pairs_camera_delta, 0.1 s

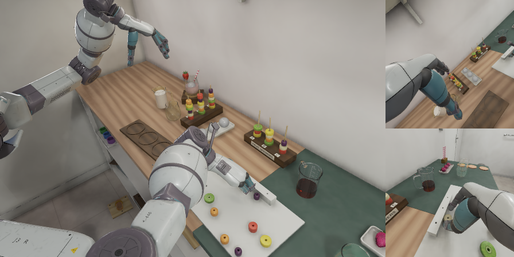R 178 191 894, 46 50 73, 60 43 -67, 20, tips 21 30 153, 23 86 155, 8 55 93. L -173 -275 991, 11 79 60, -94 28 -20, 119, tips 21 14 152, 30 -130 154, 6 -130 154. Base. Camera 756, -11 -79 -60

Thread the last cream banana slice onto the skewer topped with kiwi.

R: position x=+3 y=+11 z=+10 rotation rx=+0.2 ry=+0.1 rz=-0.2 thumb thumb_x=+0 thumb_y=+0 thumb_z=+0 index index_x=-1 index_y=+0 index_z=+0 middle middle_x=+0 middle_y=+0 middle_z=+0 | L: position x=-1 y=+0 z=-1 | base forward=+0 left=+0 turn_left=+0.0
